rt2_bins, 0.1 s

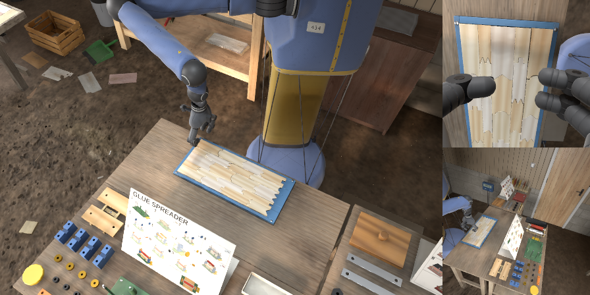R 447 -499 173, 0 0 -100, -89 46 0, 45, tips 0 -34 159, 15 33 160, -15 33 160. Base. Camera 1330 -368 1326, -58 -3 -81, -4 100 -1

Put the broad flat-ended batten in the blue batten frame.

0 129 127 130 128 128 128 179 128 128 128 128 128 128 128 128 128 128 128 128
